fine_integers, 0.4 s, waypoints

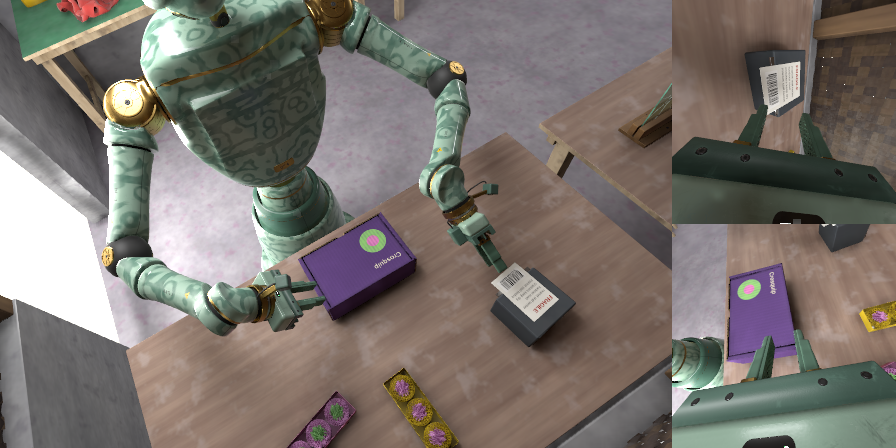R 549 -107 164, 0 72 -69, 100 1 0, 29. L 684 255 126, 80 11 -59, 60 -20 77, 45. Base. Camera 893 -124 945, -51 15 -85, 49 86 -14
54867,-10672,16360,-17364,-17514,-7494,2852,68412,25537,12647,18433,15886,10354,4517,0,0,0

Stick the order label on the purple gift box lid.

54827,-10693,16389,-17365,-17512,-7499,2852,68371,25525,12695,18431,15881,10359,4517,-3635,2109,-62
